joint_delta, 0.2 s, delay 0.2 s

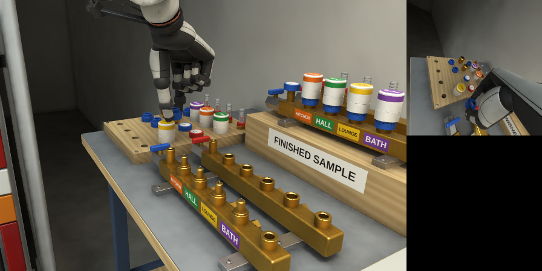R joints 21 3 106 21 61 -85, 596 -77 992, 1 0 -100, 87 50 1, 16, tips 22 40 176, 22 91 177, 10 64 89, -14 61 80, -31 59 72. Torso joints 403. Base. Camera 153 -672 1202, 62 70 -34, 75 -66 2

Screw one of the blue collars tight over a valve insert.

R632553437468656287484t501513497i502487496m500500500r500500500l501500500 B500500500
